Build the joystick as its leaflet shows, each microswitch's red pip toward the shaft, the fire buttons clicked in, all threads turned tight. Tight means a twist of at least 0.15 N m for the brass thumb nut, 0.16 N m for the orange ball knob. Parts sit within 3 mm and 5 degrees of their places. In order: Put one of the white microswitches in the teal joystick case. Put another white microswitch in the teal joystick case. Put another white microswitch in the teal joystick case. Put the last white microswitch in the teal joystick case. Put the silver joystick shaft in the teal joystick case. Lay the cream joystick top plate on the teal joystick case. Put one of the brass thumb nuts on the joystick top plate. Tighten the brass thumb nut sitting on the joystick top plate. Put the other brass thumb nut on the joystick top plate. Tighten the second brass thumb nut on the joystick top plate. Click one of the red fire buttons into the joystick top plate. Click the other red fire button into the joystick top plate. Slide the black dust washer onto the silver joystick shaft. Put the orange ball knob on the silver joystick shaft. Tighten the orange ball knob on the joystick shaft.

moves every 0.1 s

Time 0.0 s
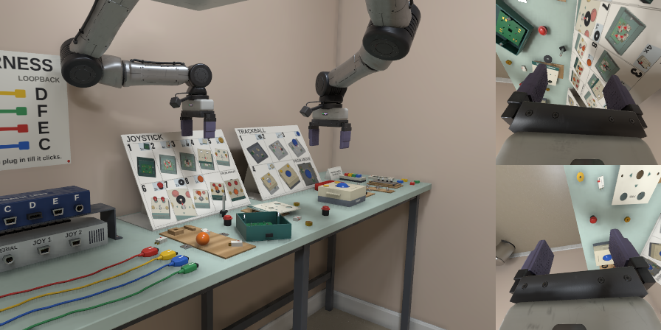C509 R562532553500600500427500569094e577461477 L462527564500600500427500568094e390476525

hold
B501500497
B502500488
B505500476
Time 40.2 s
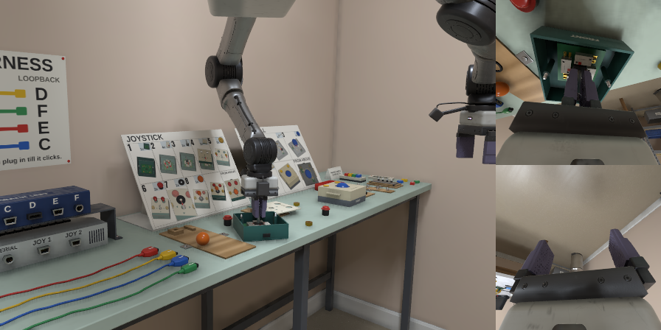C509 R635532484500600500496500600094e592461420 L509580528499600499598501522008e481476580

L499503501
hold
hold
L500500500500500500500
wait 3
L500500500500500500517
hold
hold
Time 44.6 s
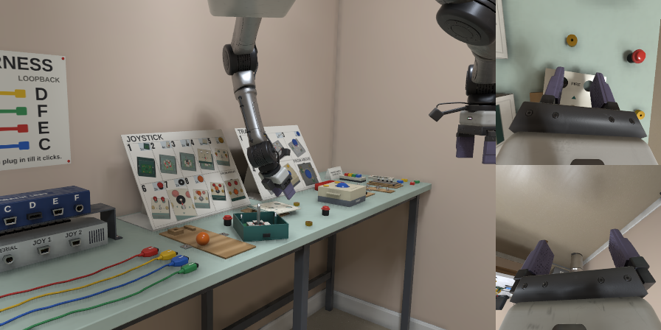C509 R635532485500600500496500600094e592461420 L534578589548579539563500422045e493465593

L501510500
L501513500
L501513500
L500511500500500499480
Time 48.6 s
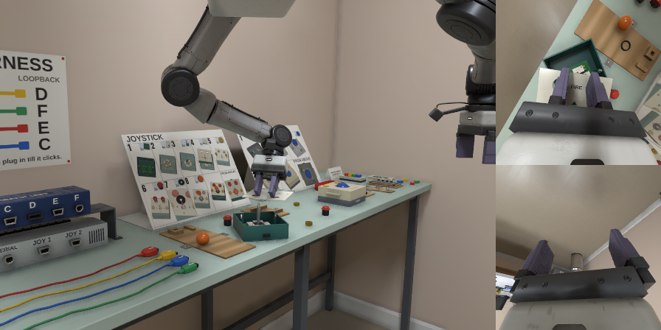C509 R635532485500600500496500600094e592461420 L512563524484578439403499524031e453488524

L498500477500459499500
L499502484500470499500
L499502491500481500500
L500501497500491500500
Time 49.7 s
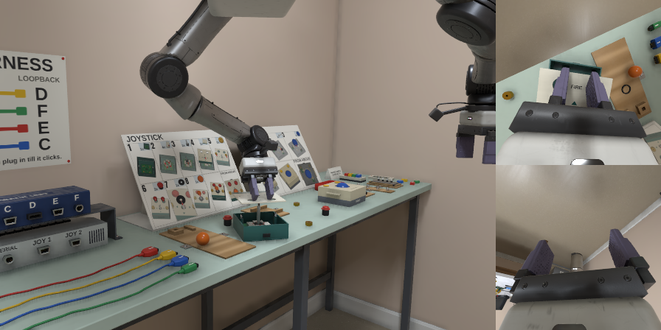C509 R635532485500600500496500600094e592461420 L511564517515578439403500476031e449484505

L503504490500500501500
L504507486
L504511487501500501500
L503516491
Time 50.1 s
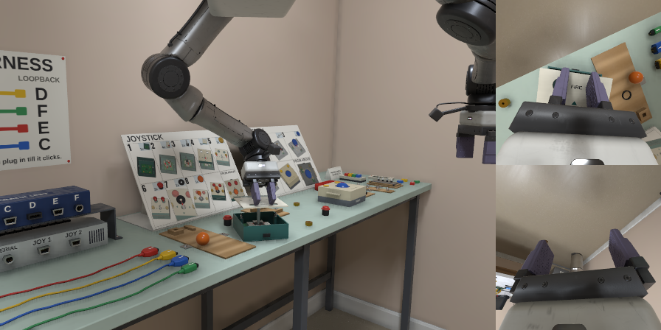C509 R635532485500600500496500600094e592461420 L513567512514578439403499476031e450485502

L502520495
L500519499
L500516501
L500512501
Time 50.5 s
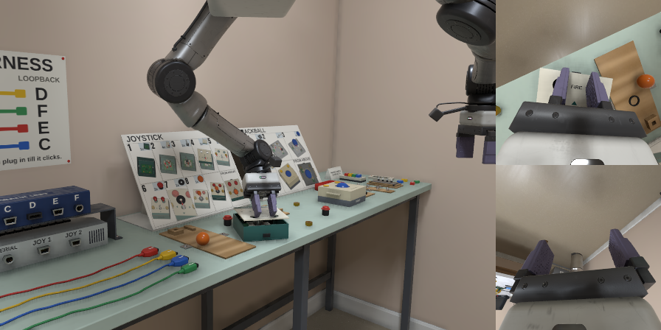C509 R635532485500600500496500600094e592461420 L513574511514578439403499476031e454488503

L500509500
L500506500
L500505500
hold
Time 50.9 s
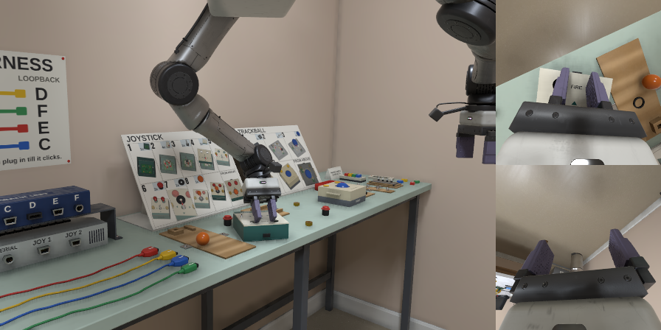C509 R635532485500600500496500600094e592461420 L513578511514578439403499476031e455489503

hold
L500500500
hold
hold
hold
L500500500500500500511
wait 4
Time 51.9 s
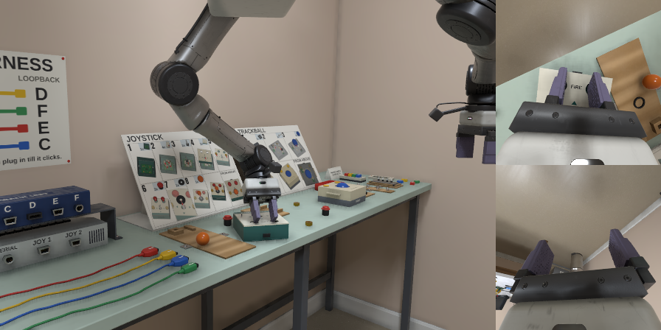C509 R635532485500600500496500600094e592461420 L513577511514578439403499476042e455489503

hold
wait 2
L501497501
L502493503501501501494
L509488510505504502500
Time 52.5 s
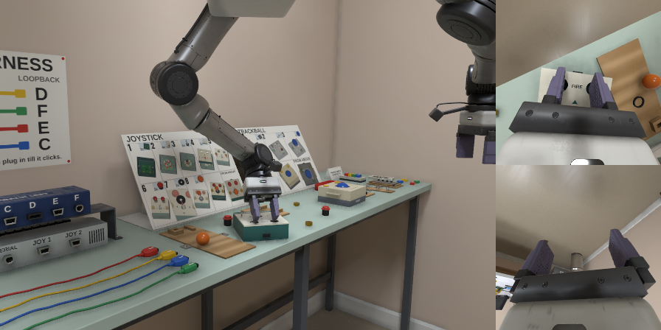C509 R635532485500600500496500600094e592461420 L513576511514578439403499477042e455489504

L518485518510508502500
L529488529517512502500
L537495536522515502500
L542504541524517501500
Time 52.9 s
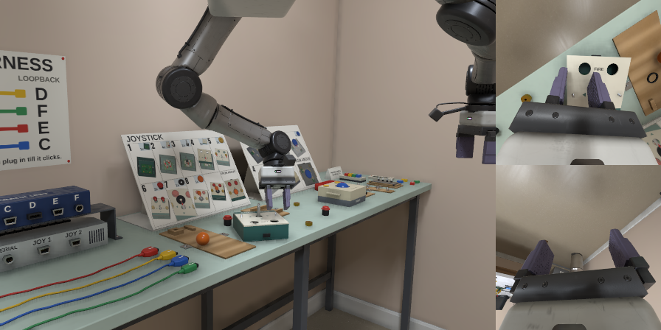C509 R635533485500600500496500600094e592461420 L524572522503590457400499492036e458492510

L544511543525518500500
L541517541523516499500
L537520536521514498500
L529521527516511497500
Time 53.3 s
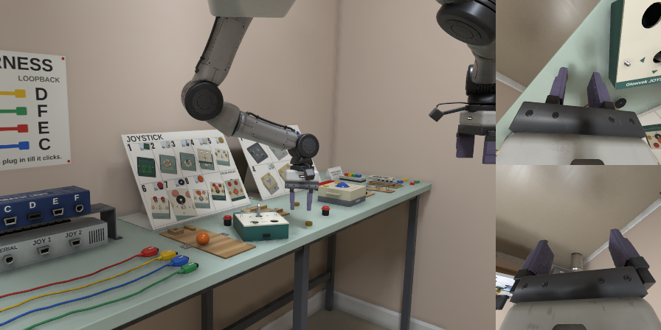C509 R635532485500600500496500600094e592461420 L541578539497599488401499515036e472499520

L520519519511508497500
L510514510506505499500
L504508505503502499500
L501504501
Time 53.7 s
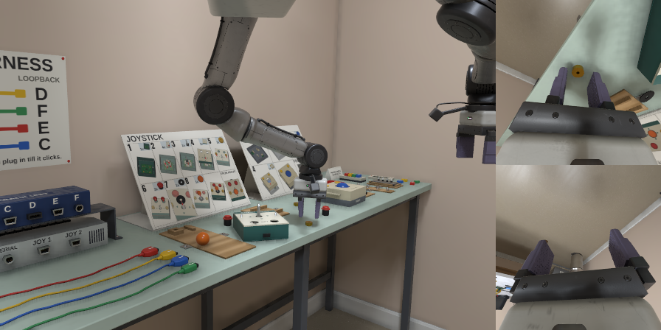C509 R635532485500600500496500600094e592461420 L547584544499600500403500523036e477501523

hold
hold
hold
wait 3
L500503500
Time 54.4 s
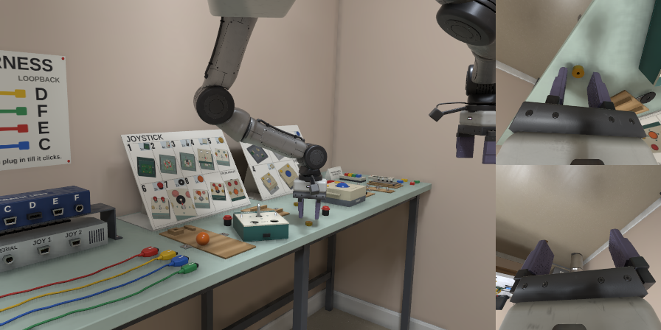C509 R635532485500600500496500600094e592461420 L547585544500600500403500523036e477501523

L500506499
L501510499
L501513499500500500478
L500512500
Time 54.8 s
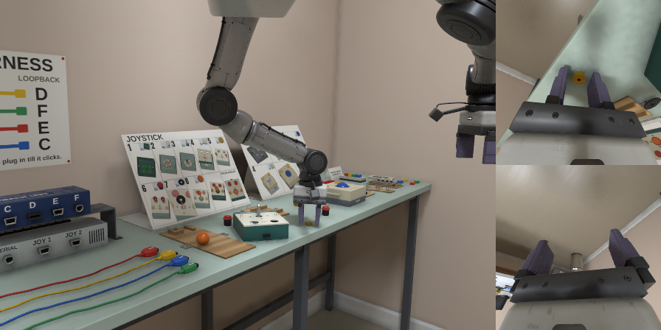C509 R635532485500600500496500600094e592461420 L547589544500600500403500523036e479502523

L499508500
hold
hold
hold
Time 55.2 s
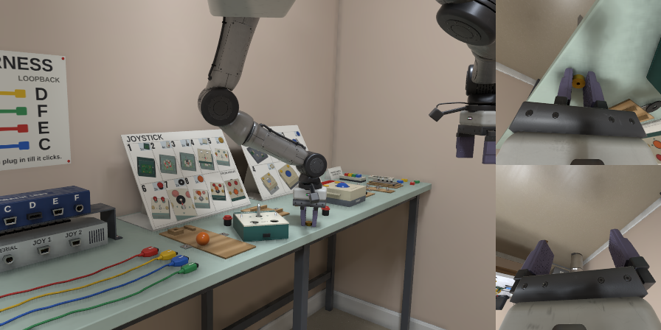C509 R635532485500600500496500600094e592461420 L547591544500600500403500523021e480502523

hold
hold
L500500500500500500492
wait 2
L500496500
L498491499
L492483495
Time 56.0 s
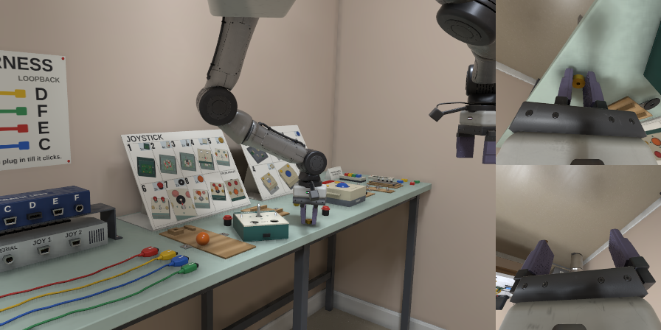C509 R635532485500600500496500600094e592461420 L547588544500600500403500523021e479502523

L483475491500501501500
L473470486
L465469482501502501500
L460474479500503501500
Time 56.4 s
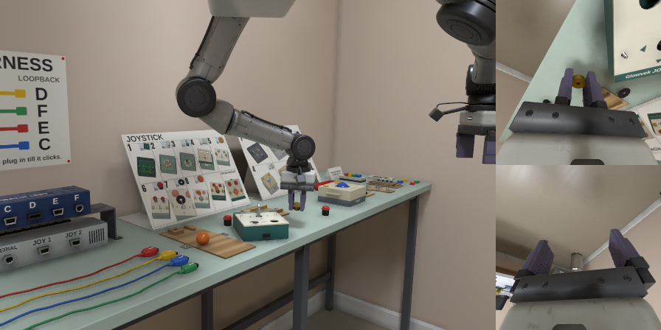C509 R635532485500600500496500600094e592461420 L535576538499600501403499525021e466497518

L460481478500503500500
L466491482500502500500
L474499486
L486504493500501501500
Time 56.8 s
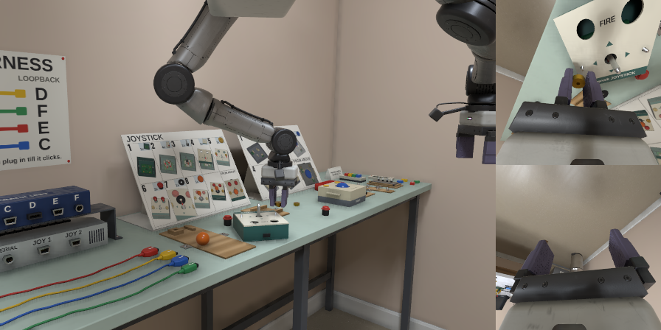C509 R635532485500600500496500600094e592461420 L522573531499600500404499527021e453489513

L493505497
hold
hold
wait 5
L500503500500500499500
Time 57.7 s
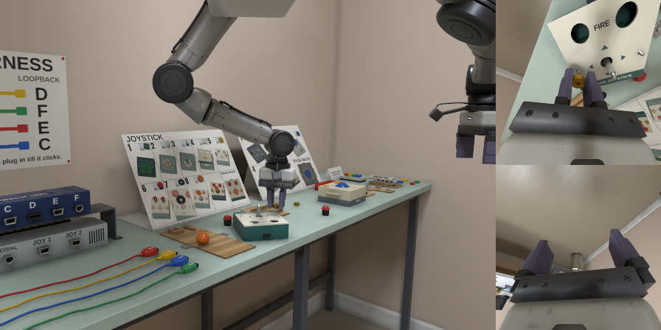C509 R635532485500600500496500600094e592461420 L521574530498600500404498528021e453488512

L500505500
L500507500500500499500
L501508500500500498500
L500507500
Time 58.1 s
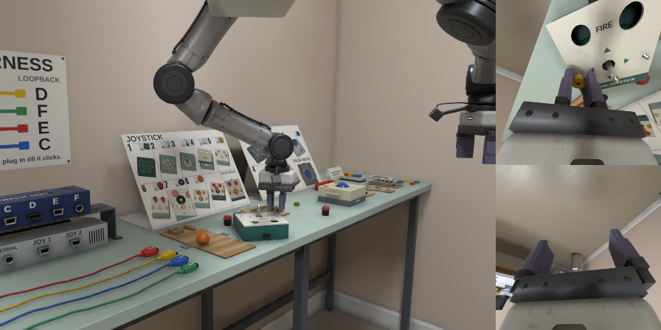C509 R635532485500600500496500600094e592461420 L521576530500600500404500528021e453489512

L499506500
L499506500
L499507500
hold
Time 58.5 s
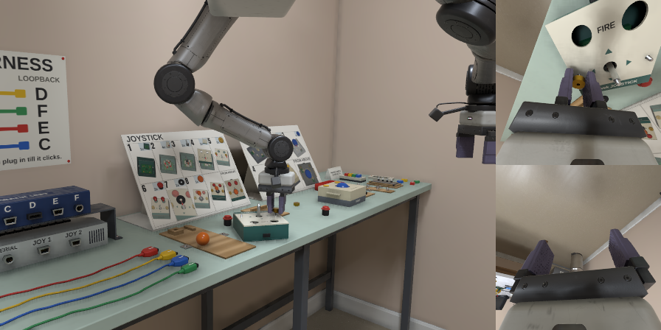C509 R635533485500600500496500600094e592461420 L521577531501600500404501528020e453489512

L499506499500500500504
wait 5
L499504499
L499503499
L499501499
L499498499
L499497499e498499505
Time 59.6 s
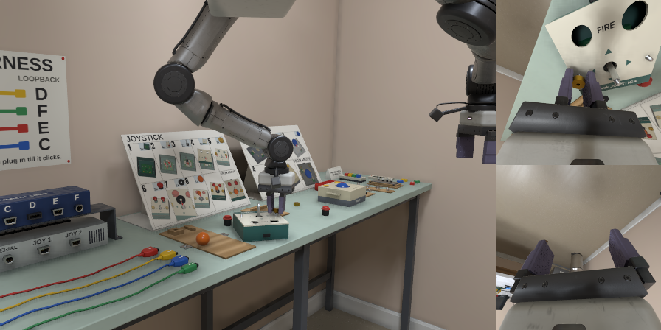C509 R635532485500600500496500600094e592461420 L521577530501600500404501528020e453489512

L500497500e499499505
L500498501e500499502
hold
hold
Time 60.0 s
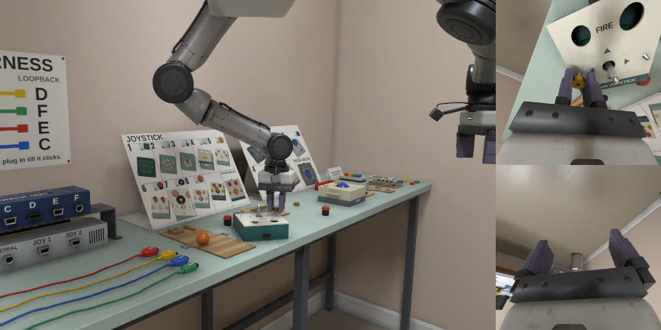C509 R635532485500600500496500600094e592461420 L521576530501600500404501528020e453488513

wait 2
L500500500501500500500
L500501499503500500500
L500502499504500500500
L499503499504500499500
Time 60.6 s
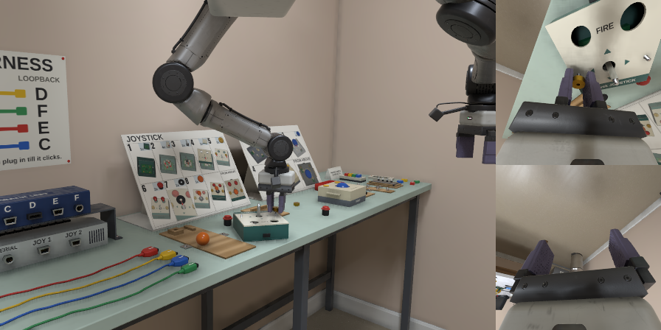C509 R635532485500600500496500600094e592461420 L521577530501600504404500528020e453488512

L499504500
L499505500
L500504500
L500505500
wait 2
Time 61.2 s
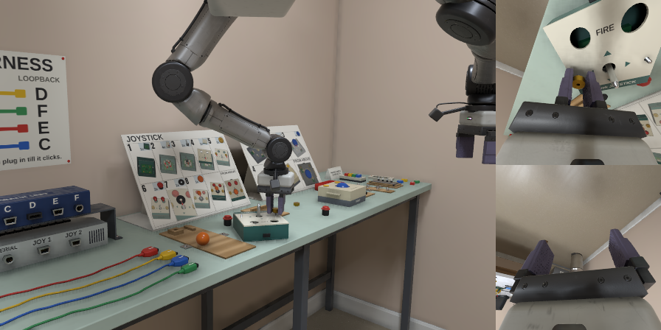C509 R635533485500600500496500600094e592461420 L521577530502600506404500528020e453488511

hold
L500504500
L500503500
L500502500
L500502501
L501502500
hold
L501501499
L500501499
L499502499
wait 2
L497502500
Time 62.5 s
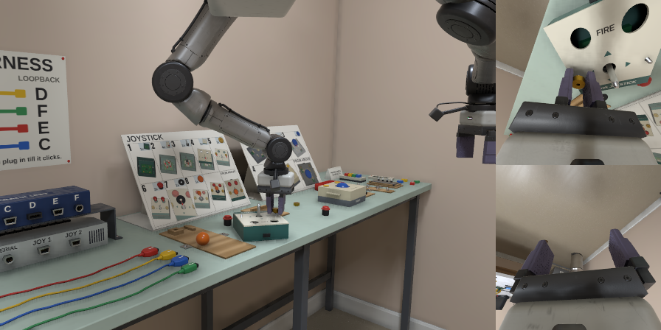C509 R635532485500600500496500600094e592461420 L521577530502600506404500528020e453488510

L497502501
hold
L499502502
L500502502
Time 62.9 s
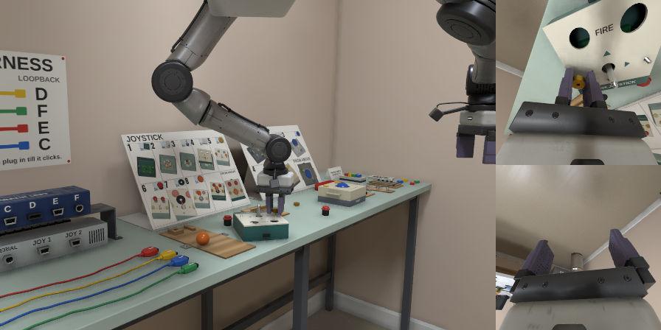C509 R635532485500600500496500600094e592461420 L521577530502600505404500528020e452488511

hold
L501502502
L502502502
L503501502
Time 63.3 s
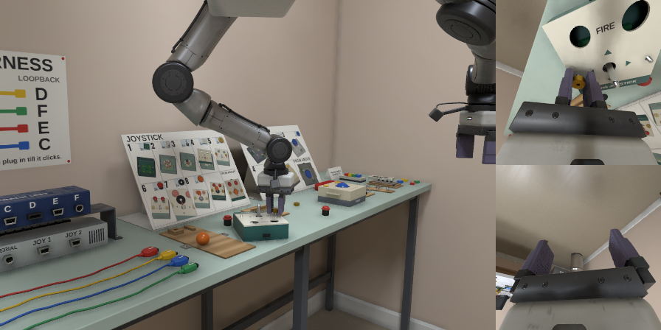C509 R635533485500600500496500600094e592461420 L521578531502600506404500528020e453488511

L502501500
L500500499
L500501499
L500502499
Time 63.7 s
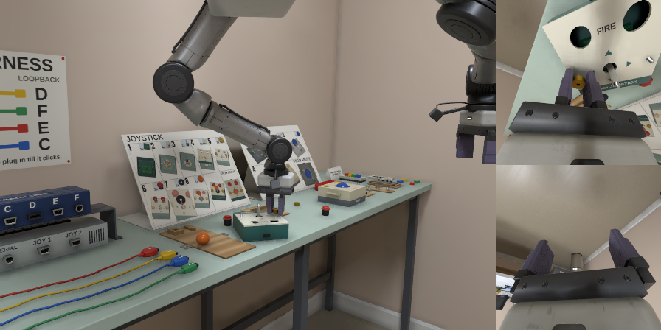C509 R635532485500600500496500600094e592461420 L521578531502600506404500528020e453488511

hold
L500502500
L500502500
L500503500
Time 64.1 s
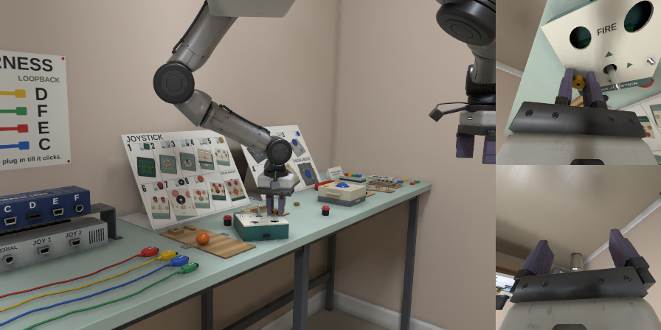C509 R635532485500600500496500600094e592461420 L521579531502600506404500528020e453489511

hold
L500503500
hold
hold
L499502499
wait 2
L500500500
hold
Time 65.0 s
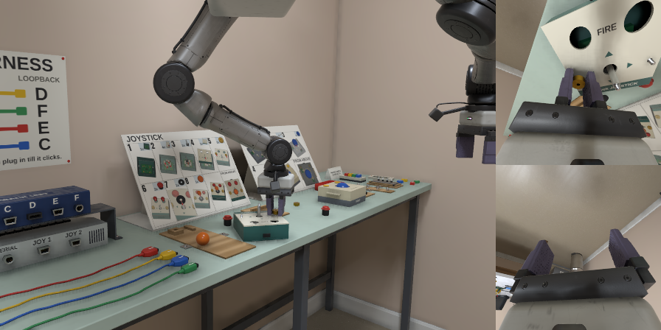C509 R635532485500600500496500600094e592461420 L521579531502600506404500528020e453489511

hold
hold
hold
L500500500500508500500
L500500500500516500500
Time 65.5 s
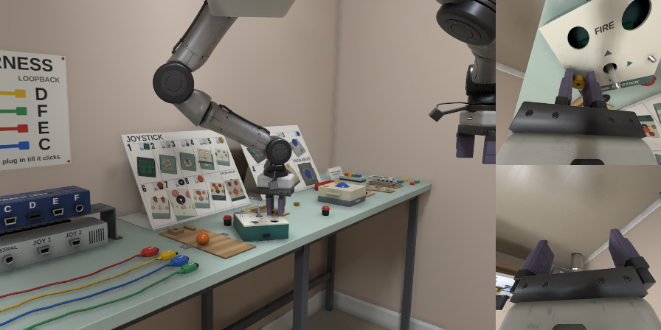C509 R635532484500600500496500600094e592461420 L521579531502600505406500535020e453488512

L500500500500519500500
L500500500500519500500
L500500500500519500500
L500500500500519500500
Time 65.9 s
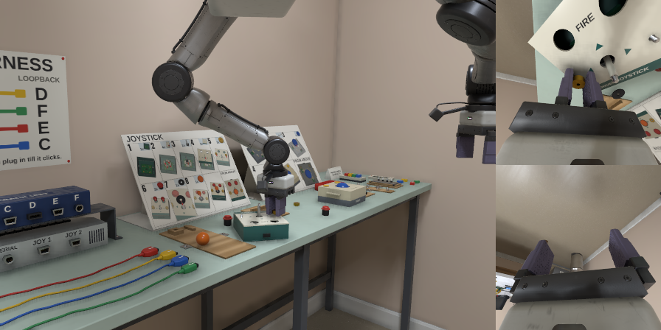C509 R635532485500600500496500600094e592461420 L521579531504600505419500559020e452487521

L500500500500519500500
L500500500500520500500
L500500500500520500500
L500500500500519500500
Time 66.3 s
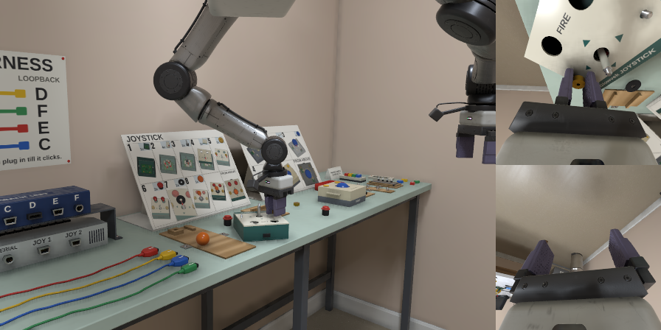C509 R635532485500600500496500600094e592461420 L521579531505600503439500579020e452486530

L500500500500519500500
L500500500500519500500
L500500500500519500500
L500500500500519500500
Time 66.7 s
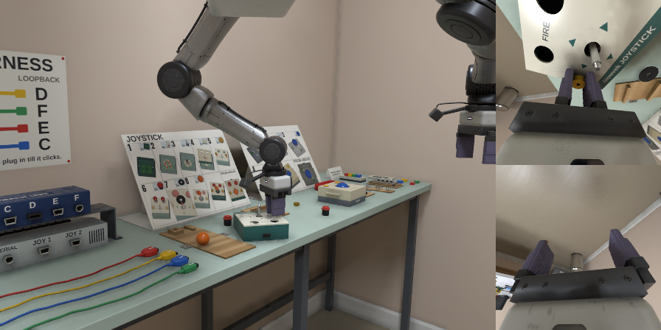C509 R635532485500600500496500600094e592461420 L521579531506600502463500593020e453485539

L500500500500519500500
L500500500500520500500
L500500500500520500500
L500500500500519500500
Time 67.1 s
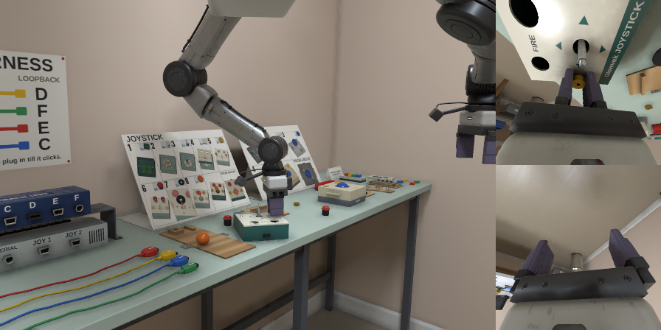C509 R635532485500600500496500600094e592461420 L521579531506600500490500600020e455483548

L500500500500519500500
L500500500500519500500
L500500500500519500500
L500500500500519500500
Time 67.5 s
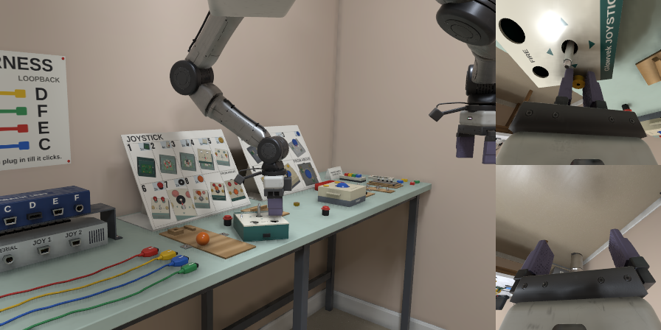C509 R635532485500600500496500600094e592461420 L521579531506600499518500598020e459482556

L500500500500519500500
L500500500500519500500
L501500500500519500500
L501500500500520500500
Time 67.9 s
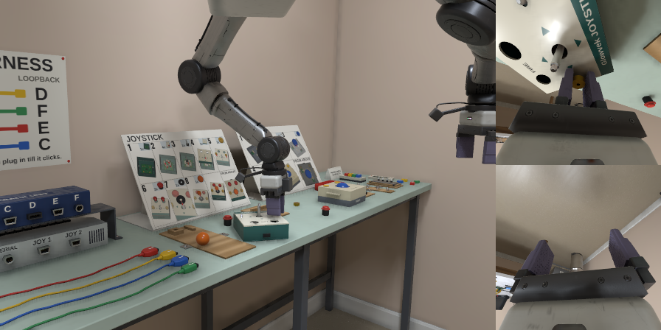C509 R635532485500600500496500600094e592461420 L521579531505600497544500590020e464481563

L501500500500519500500
L501500500500519500500
L501500500500519500500
L501500500500518500500
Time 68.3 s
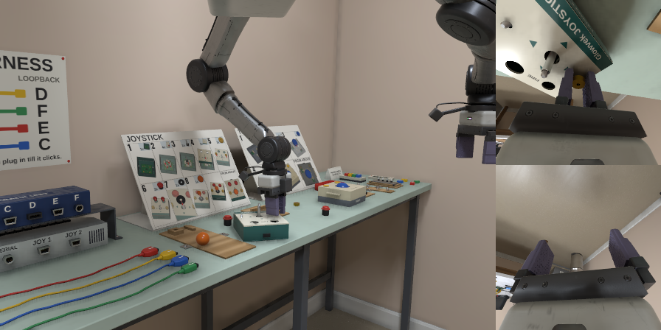C509 R635532485500600500496500600094e592461420 L521579531504600496567500574020e469479569

L501500500500512500500
hold
hold
L501500500500500500514
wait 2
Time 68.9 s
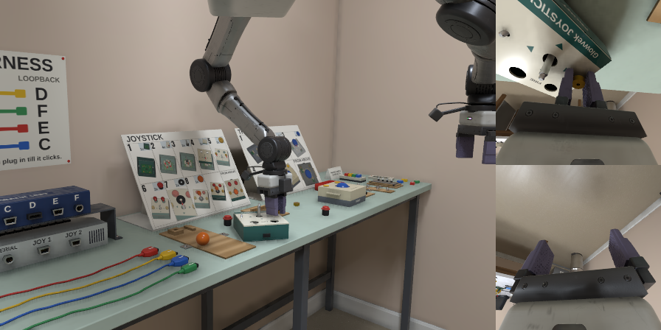C509 R635532485500600500496500600094e592461420 L521579531504600495573501569020e471479571

hold
hold
hold
hold
hold
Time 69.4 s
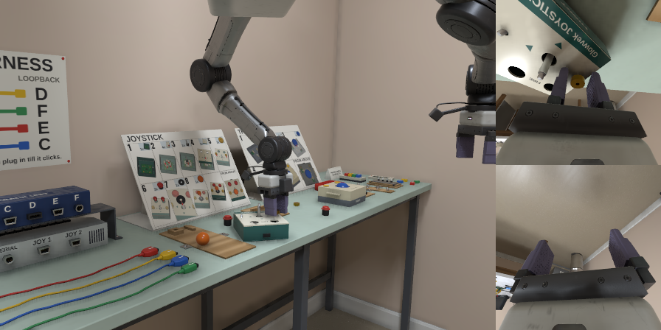C509 R635532485500600500496500600094e592461420 L521579531504600495573500569034e471479571

L499499499503500502500
L499498499505499504500
hold
hold
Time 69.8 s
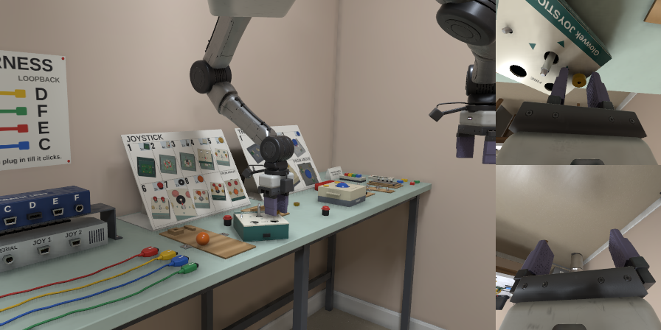C509 R635532484500600500496500600094e592461420 L521578530500600500572500569034e472480570

hold
hold
L500500500500500500478
hold
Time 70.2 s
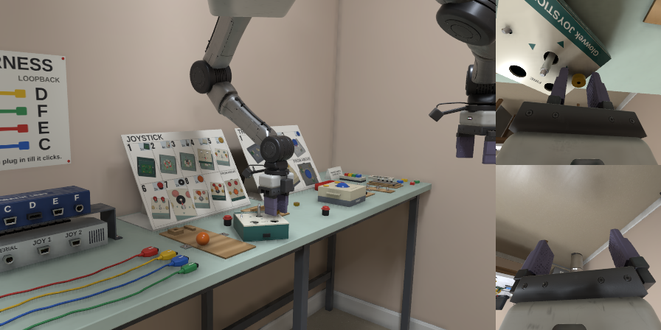C509 R635532485500600500496500600094e592461420 L521578530500600500572500569033e472480570

hold
hold
hold
hold
L500500500500504500500
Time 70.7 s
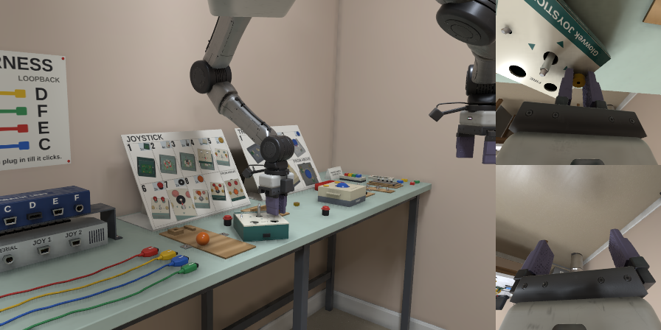C509 R635532485500600500496500600094e592461420 L521578530500600500572500569020e472480570

L500500500500522500500
L500500500500541500500
L500500500500550500500
L500500500500552500500
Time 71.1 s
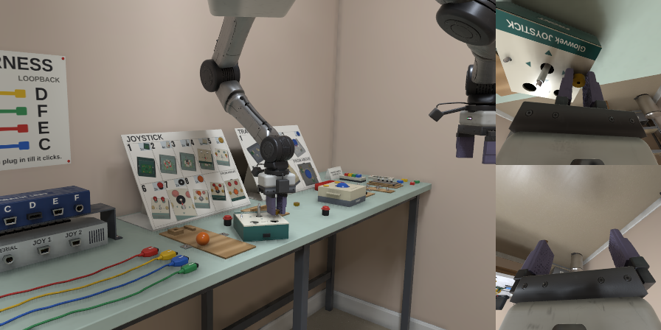C509 R635532485500600500496500600094e592461420 L521578530500600500596500528020e480479577

L500500500500553500500
L500500500500553500500
L500500500500553500500
L501500500500553500500
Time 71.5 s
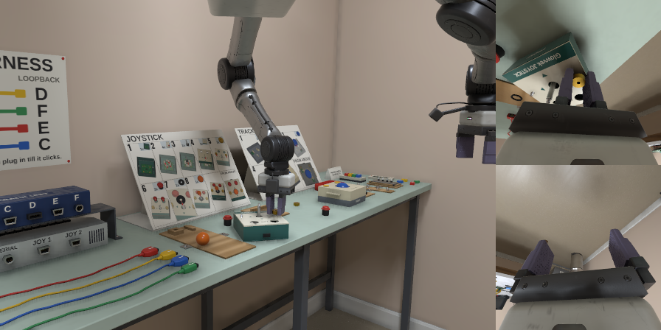C509 R635532485500600500496500600094e592461420 L521578530500600500589500454020e492476583

L501500500500553500500
L501500500500553500500
L501500500500552500500
L501500500500552500500
